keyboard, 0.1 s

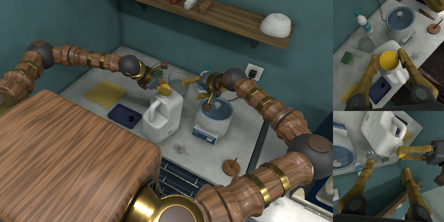R 142 602 646, -45 72 52, -76 -62 21, 68. L 39 654 704, 62 72 31, 44 0 -90, 46. Camera 938, 5 75 66, 100 -7 0

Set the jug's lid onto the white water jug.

L> f2 x9
